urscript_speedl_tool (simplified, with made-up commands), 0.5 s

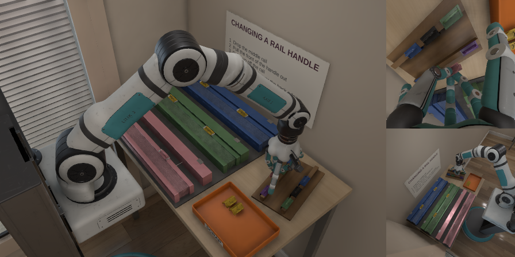R 260 904 759, -4 100 3, -76 -5 65, 2, tips 0 -7 146, 98 -32 140, 6 7 147, -6 8 147, -100 -32 139. Base. Camera 942, -2 68 73, 100 3 0

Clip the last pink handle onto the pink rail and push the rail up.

speedl(in_tool([0.000, 0.004, -0.006, 0.00, 0.00, 0.02]), a=5)
rq_move(255)
set_thumb([0.000, 0.000, 0.000])
set_index([-0.014, 0.005, 0.005])
set_middle([0.003, 0.000, 0.003])
set_ring([0.000, 0.000, 0.000])
set_little([0.015, 0.005, 0.007])
set_base([0.000, 0.000, 0.000])
